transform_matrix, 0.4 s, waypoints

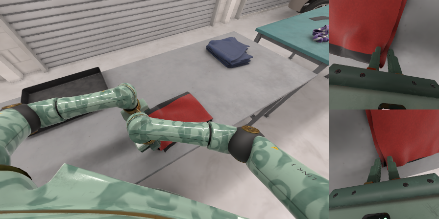R 322 106 832, 16 -12 -98, 71 -68 20, 17. L 421 203 832, 13 -15 -98, -70 68 -20, 18. Base. Head 14 54. Camera 131 18 1379, 57 14 -81, 25 -97 0
right matrix: 0.687 0.708 0.165 0.322 0.726 -0.677 -0.121 0.106 0.026 0.203 -0.979 0.832; gripper: 0.017
left matrix: -0.699 -0.702 0.132 0.421 -0.715 0.684 -0.146 0.203 0.012 -0.196 -0.980 0.832; gripper: 0.018
base: 0.000 0.000 0.000
head: 0.248 0.948

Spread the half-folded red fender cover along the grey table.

right matrix: 0.690 0.721 0.061 0.305 0.723 -0.691 -0.014 0.124 0.032 0.054 -0.998 0.851; gripper: 0.025
left matrix: -0.698 -0.715 0.031 0.405 -0.716 0.697 -0.037 0.221 0.005 -0.049 -0.999 0.850; gripper: 0.025
